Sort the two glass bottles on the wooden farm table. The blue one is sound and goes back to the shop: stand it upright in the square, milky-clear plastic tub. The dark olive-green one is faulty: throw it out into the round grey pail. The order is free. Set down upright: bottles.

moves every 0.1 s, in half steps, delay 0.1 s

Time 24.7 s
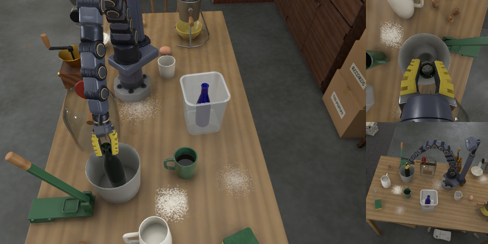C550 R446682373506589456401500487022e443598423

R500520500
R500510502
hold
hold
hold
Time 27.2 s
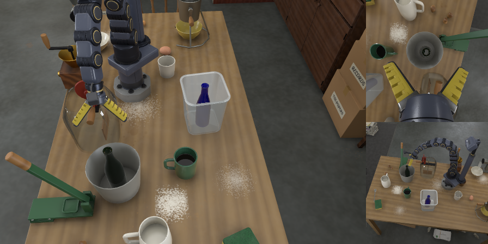C550 R445659381506589456401500487088e446582439

hold
hold
hold
hold
hold
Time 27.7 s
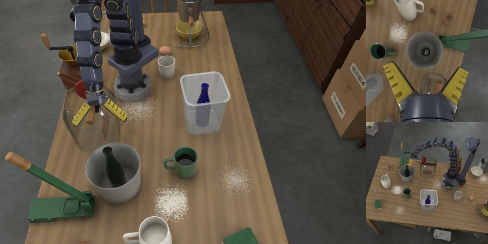C550 R445658381506589456401500487088e446582439

hold
hold
hold
hold
hold
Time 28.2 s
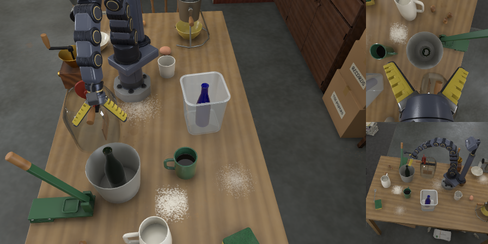C550 R445658381506589456401500487088e446582439

done
